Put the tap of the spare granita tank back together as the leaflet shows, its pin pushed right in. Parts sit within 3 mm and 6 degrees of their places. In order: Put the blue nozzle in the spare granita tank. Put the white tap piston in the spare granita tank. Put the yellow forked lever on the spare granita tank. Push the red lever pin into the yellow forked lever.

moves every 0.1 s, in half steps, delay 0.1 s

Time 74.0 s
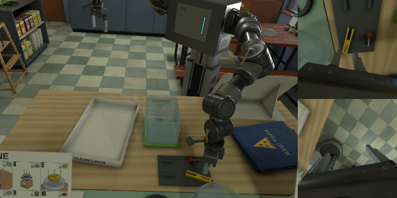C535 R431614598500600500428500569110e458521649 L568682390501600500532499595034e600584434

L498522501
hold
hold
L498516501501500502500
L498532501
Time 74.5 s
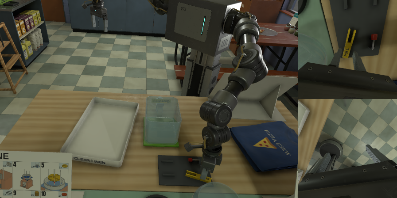C535 R431614598500600500428500569110e458521649 L568687390501600500532500595034e599587435

L498538501
L500532500
L500520500
hold
hold
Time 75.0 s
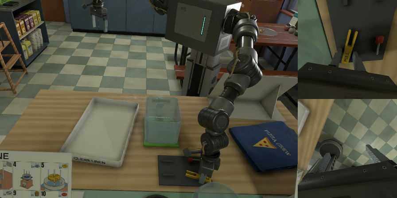C535 R431614598500600500428500569110e458521649 L567694390500600500532500595034e597593437

L500498500500500500478
hold
hold
hold
hold
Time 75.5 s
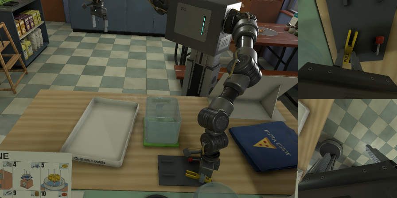C535 R431614598500600500428500569110e458521649 L567694390500600500532500595021e597593437

hold
L500474500
L500444500
L500410500
L500390509500498500500
L491382535500486500500
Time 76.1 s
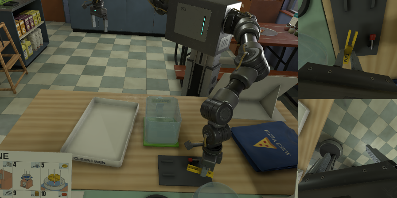C535 R431614598500600500428500569110e458521649 L567678390500600500532500595021e603580433

L482388567502474499500
L473406596502462499500
L468428613502454499500
L462448625502448499500e518464501
L460460630502446499500e497464503
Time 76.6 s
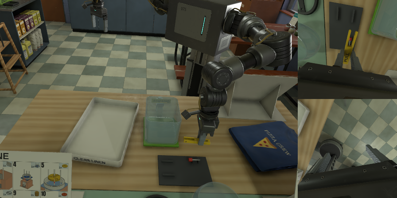C535 R431614598500600500428500569110e458521649 L560657414500600499499501600021e614566432

L460466634502446499500e479458507
L461470636503446501500e467470509
L461472636503444501500e453464512
L461476636502444499500e437470515
L461482638502444499500e424476521
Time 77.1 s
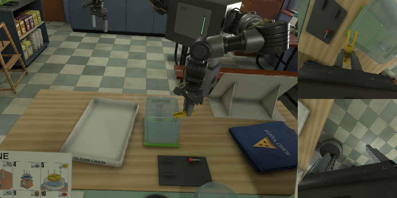C535 R431614598500600500428500569110e458521649 L550649447499600499453501588021e605556434

L460488639504444498500e415484525
L460490639503444501500e403472537
L460492639502444499500e393474546
L460498639502444499500e387486555
L460504639502444499500
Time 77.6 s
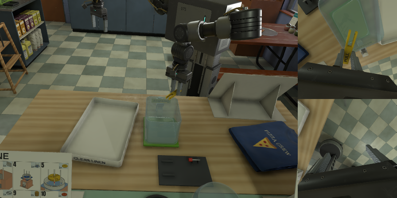C535 R431614598500600500428500569110e458521649 L540646481500600499417500556021e581551444

L460506639502444499500
L460510634503444501500
L464518619501450502500
L471526601500458500500
L476536583500466500500
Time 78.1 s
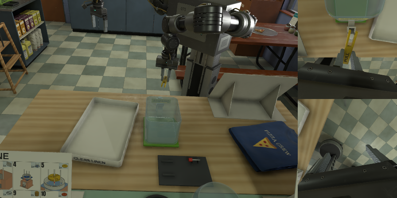C535 R431614598500600500428500569110e458521649 L531650513500600499401500515021e554556463

L482546563502472499500e449538552
L487558539503480501500
L493568519501488502500
L497574503
L498576496
